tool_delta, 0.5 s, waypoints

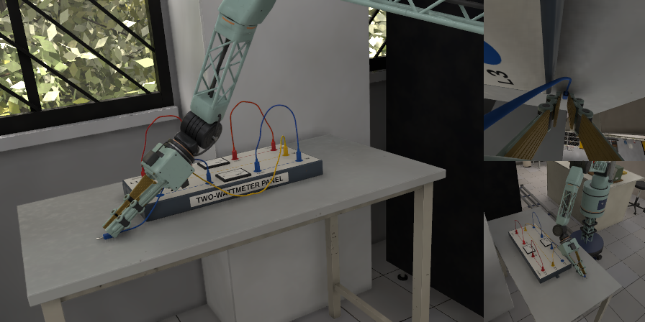R -371 492 1116, -69 59 -41, 51 0 -86, 17. Camera 521, -3 30 95, 100 9 0

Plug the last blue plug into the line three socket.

R497500497500500500483
